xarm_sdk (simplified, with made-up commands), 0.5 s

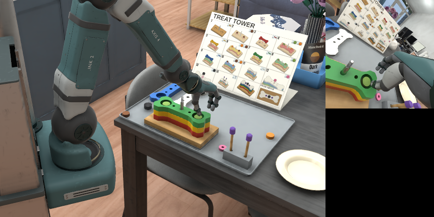R 504 133 118, 13 4 -99, 96 25 13, 33, tips 15 22 124, 24 71 125, 6 71 125. Base. Camera -29 -864 834, 30 79 -54, 94 -35 2
arm.set_servo_cartesian([503.9, 132.8, 118.1, 172.2, -0.1, 104.7])
arm.set_gripper_position(296)
arm.move_thumb(15.1, 22.3, 124.3)
arm.move_index(23.6, 70.9, 125.4)
arm.move_middle(6.0, 70.7, 125.2)
base.move(0.0, 0.0, 0.0)

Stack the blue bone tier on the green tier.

arm.set_servo_cartesian([534.0, 208.1, 112.6, 177.9, -1.3, 110.5])
arm.set_gripper_position(172)
arm.move_thumb(15.2, 31.9, 123.3)
arm.move_index(23.6, 63.1, 124.4)
arm.move_middle(5.9, 64.0, 124.3)
